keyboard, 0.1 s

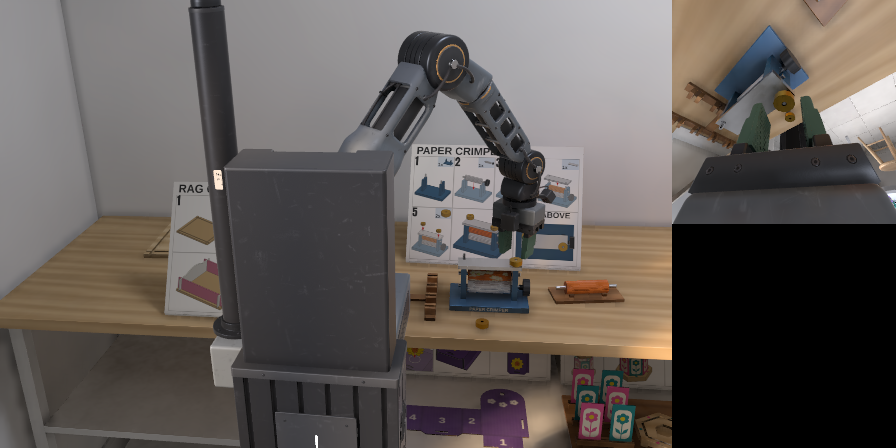R 358 661 1459, -1 100 0, 77 1 -64, 40. Base. Camera 799, -2 37 93, 100 4 0

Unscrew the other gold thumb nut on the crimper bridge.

> f8
